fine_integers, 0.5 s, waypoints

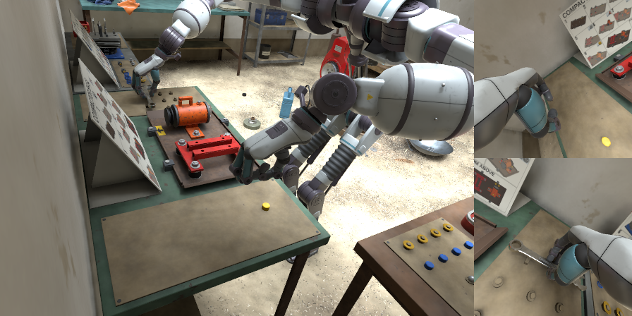R 720 -414 37, 1 0 -100, 100 -3 1, 14, tips 22 40 153, 35 75 154, 9 75 154. L 651 417 172, 0 0 -100, -100 9 0, 10, tips 24 -37 133, 26 -80 135, 9 -54 93. Base. Camera 979 856 608, -42 -70 -57, -89 44 12
71952,-41394,3678,22562,21800,57,1422,2205,4007,15263,3460,7451,15406,935,7488,15394,65091,41700,17244,21227,-23152,60,1005,2441,-3654,13330,2631,-7978,13523,859,-5420,9283,0,0,0

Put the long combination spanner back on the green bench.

72037,-41390,3222,22526,21784,41,60,2456,6274,14497,3160,6450,15106,793,6526,15000,65072,41703,17243,21228,-23153,68,955,2458,-3638,13329,2633,-8009,13525,859,-5422,9209,8,13,-1
